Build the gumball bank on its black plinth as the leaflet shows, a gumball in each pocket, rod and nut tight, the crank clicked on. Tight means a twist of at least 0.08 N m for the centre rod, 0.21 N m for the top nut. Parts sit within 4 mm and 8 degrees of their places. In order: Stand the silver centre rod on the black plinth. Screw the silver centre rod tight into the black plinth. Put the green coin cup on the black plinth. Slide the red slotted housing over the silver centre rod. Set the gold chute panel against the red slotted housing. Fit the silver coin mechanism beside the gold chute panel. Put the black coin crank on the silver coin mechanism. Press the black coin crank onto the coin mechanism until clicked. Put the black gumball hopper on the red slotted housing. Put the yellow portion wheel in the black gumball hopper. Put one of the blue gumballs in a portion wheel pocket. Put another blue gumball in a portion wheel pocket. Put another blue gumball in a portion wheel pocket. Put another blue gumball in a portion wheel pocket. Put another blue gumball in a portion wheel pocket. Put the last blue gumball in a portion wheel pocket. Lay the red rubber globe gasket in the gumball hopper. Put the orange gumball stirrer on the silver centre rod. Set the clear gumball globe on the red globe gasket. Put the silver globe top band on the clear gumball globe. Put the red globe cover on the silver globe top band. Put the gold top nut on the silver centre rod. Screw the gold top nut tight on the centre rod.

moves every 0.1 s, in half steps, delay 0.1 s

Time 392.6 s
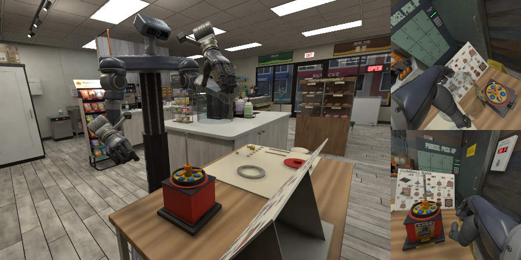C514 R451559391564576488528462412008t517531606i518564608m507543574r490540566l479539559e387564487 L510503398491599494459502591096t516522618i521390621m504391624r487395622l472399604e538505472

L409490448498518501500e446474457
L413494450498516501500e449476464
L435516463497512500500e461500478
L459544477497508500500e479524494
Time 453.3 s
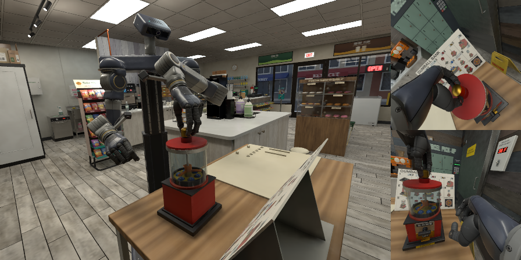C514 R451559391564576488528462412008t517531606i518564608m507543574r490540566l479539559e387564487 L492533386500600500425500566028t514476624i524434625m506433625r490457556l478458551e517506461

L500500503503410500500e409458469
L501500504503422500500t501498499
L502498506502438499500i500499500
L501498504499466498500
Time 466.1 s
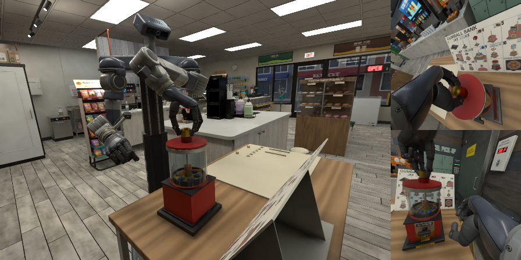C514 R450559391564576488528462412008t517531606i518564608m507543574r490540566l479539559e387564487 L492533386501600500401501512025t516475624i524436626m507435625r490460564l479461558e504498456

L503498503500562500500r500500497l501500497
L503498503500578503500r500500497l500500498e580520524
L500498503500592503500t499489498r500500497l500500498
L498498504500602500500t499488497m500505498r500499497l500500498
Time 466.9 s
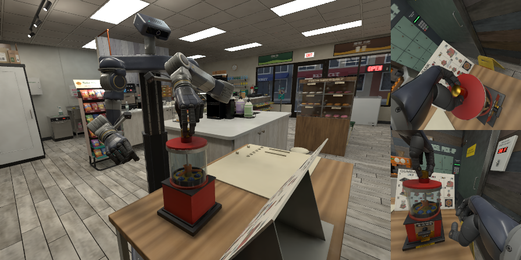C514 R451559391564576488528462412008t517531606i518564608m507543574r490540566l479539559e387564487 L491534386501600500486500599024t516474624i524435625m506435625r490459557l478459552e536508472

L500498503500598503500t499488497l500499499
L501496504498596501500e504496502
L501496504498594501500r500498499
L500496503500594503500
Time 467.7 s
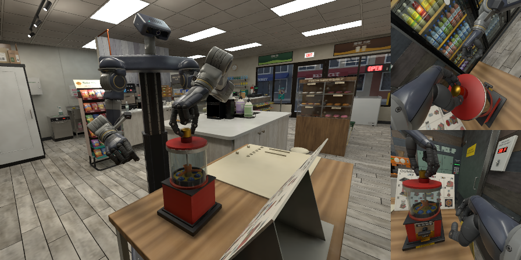C514 R451559391564576488528462412008t517531606i518564608m507543574r490540566l479539559e387564487 L491534386500600500595500531024t515474624i524436625m506435625r490457556l478458551e526500464

L500496506500516500500t500490498i499507498m500507498
Lt500492498i499505498m500506498
hold
Li499505499
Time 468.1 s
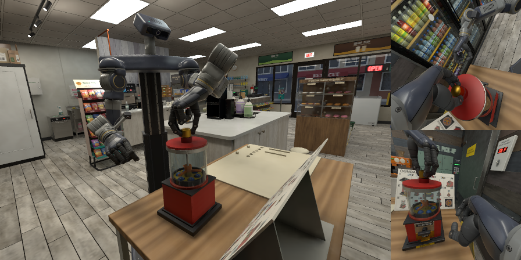C514 R450559391564576488528462412008t517531606i518564608m507543574r490540566l479539559e387564487 L491534386499600500598501519024t515475624i524436625m506435625r490457556l478458551e524498462

Lt500490498
L500498506500498500500t500495499i500503499m500503499
L500498506500496500500t500499500i500500499m500500501
L501498504498494501500t500501500i500498500m500498500
L501498504498492501500t500502500i500498500m500498500
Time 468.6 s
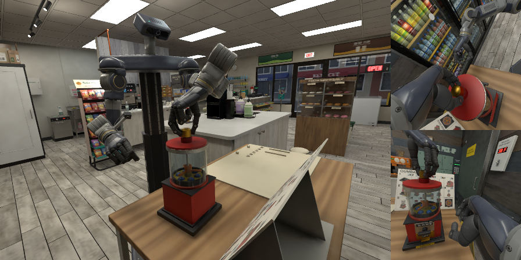C514 R450559391564576488528462412008t517531606i518564608m507543574r490540566l479539559e387563487 L491533387499600500598501521026t515476624i524435625m506434626r490457556l478458551e525499463

L501498504500480500500i500498500
L500498503502456499500e539522525
L500500503500434500500t500499500
L500500503500418500500
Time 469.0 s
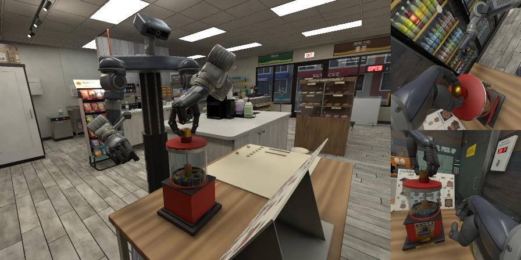C514 R450560391564576488528462412008t517531606i518564608m507543574r490540566l479539559e387564487 L491533386500600500590500544030t515477624i524433625m506432626r490457556l478458551e533505469

L500498503500408500500m500500499
L500500503500406500500e519524523
L497498503500404500500
L498498501500402500500
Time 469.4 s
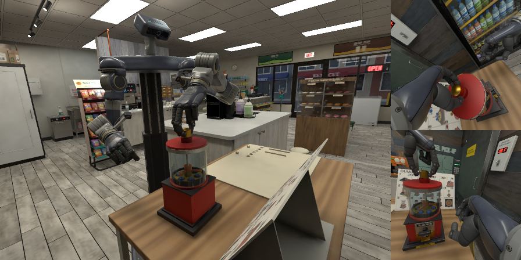C514 R451559391564576488528462412008t517531606i518564608m507543574r490540566l479539559e387564487 L491534387500600500541500591029t515476624i524433625m506431625r490457556l478458551e538509474

L500498500500400500500m500501500
L501500502500400500500i499501500m500502500
L501498502500400500500m500501500e444478458
L501500502500400500500i500501500e433464452
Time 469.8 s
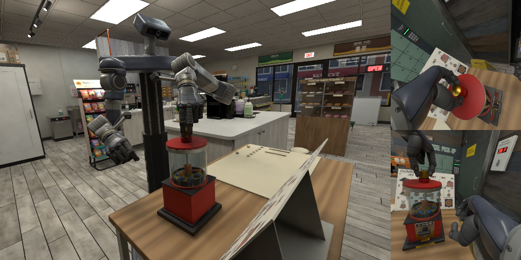C514 R451559391564576488528462412008t517531606i518564608m507543574r490540566l479539559e387564487 L491534386500600500467500595029t515476624i524433625m506432625r490457556l478458551e530506467

L500500503502400499500
L500498503502400499500
L500498503500404500500e404466460
L500498503500414500500
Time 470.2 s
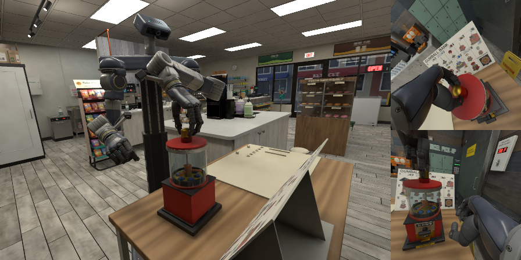C514 R450559391564576488528462412008t517531606i518564608m507543574r490540566l479539559e387564487 L491533386500600499411500546029t514477624i524434625m506432625r490457556l478458551e513500458

L503498503502422499500
L501500504502444499500
L500500506500476500500
hold
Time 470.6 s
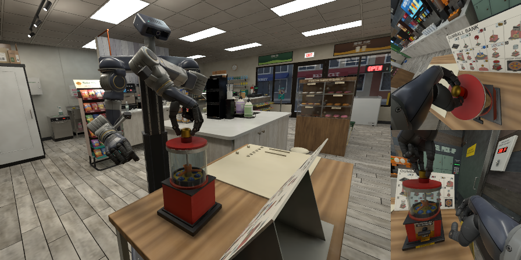C514 R450559391564576488528462412008t517531606i518564608m507543574r490540566l479539559e387564487 L491533386501600500400501498029t514476624i524434625m506432625r490457556l478458551e498495455

hold
hold
L501498504
Li500504500m500505500r500503510l501503509
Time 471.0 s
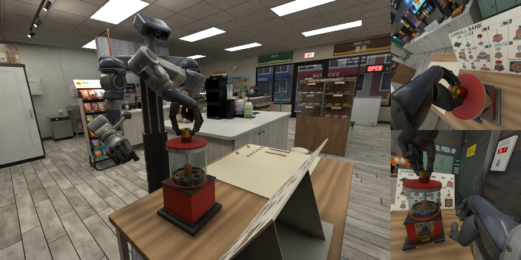C514 R451559391564576488528462412008t517531606i518564608m507543574r490540566l479539559e387564487 L492533386500600500400500498029t515476624i524434625m506432625r490457556l478458551e498495455

L503498503500502500500
L503498503500506500500i500499500m500505500
L500498503498506501500t501495499i499501499m500500499
L500500503498506501500t501489498i499504499m500502499r500500498l500499498
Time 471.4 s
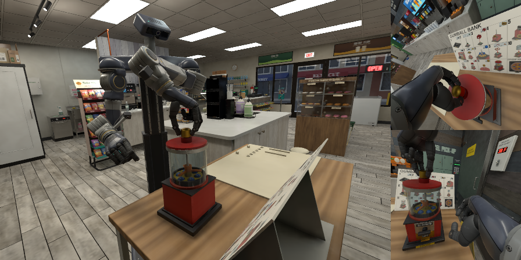C514 R450559391564576488528462412008t517531606i518564608m507543574r490540566l479539559e387564487 L492533386501600500400501501027t515477624i524435625m506436626r490460566l479461560e499495455

L500500503500508500500t501488498m500503498r500500497l501500497
L500498503500516500500t501490498r500500497l501500497
L501498504500528500500t500490498i499506499m500505498r500500497l501499497
L503498503500542500500r500500497l501500497
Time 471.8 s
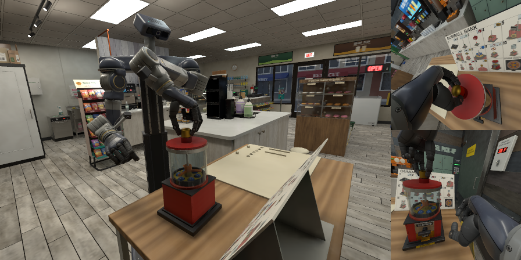C514 R450559391564576488528462412008t517531606i518564608m507543574r490540566l479539559e387564487 L491533386500600500401500511025t515474624i524435625m506435625r490460563l479461557e504497456

L501498502501560502500r500500497l500500498
L500498503501576502500r500499497l500500498e576518522
L500498503498590501500t501489497r500499497l500500498
L500500503498598501500l500499498e589522540
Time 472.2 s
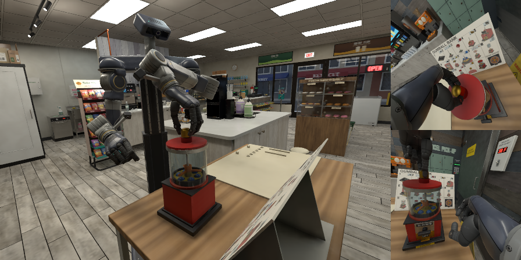C514 R450559391564576488528462412008t517531606i518564608m507543574r490540566l479539559e387564487 L491533386500600500418500557024t515474624i524435626m506435625r490459559l479460554e521502461

L498498504500602500500t501488497i499506498m500505498r500499498
L498498504500604500500t500487497i499507498m500506498l500499499
L498498504500604503500t500486497i499508498r500499499l500499499e556520542
L498498504500600503500r499499499
